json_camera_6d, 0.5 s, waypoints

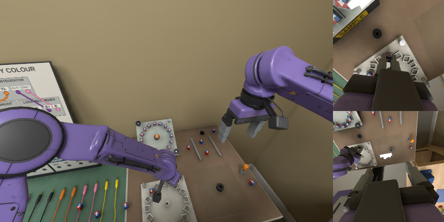R 222 74 409, 0 79 62, 98 -12 16, 94. L 17 309 580, 12 65 75, 83 35 -44, 15. Base. Camera 653, 0 -79 -62
{"right": {"position": [0.222, 0.074, 0.409], "rotation": [-0.201, -0.603, 0.772, 0.980, -0.122, 0.160], "gripper": 0.094}, "left": {"position": [0.017, 0.309, 0.580], "rotation": [0.543, -0.677, 0.497, 0.831, 0.345, -0.437], "gripper": 0.015}, "base": [0.000, 0.000, 0.000]}

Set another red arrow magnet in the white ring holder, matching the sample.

{"right": {"position": [0.222, 0.074, 0.409], "rotation": [-0.201, -0.603, 0.772, 0.980, -0.122, 0.160], "gripper": 0.094}, "left": {"position": [0.017, 0.320, 0.589], "rotation": [0.543, -0.677, 0.497, 0.831, 0.345, -0.437], "gripper": 0.000}, "base": [0.000, 0.000, 0.000]}
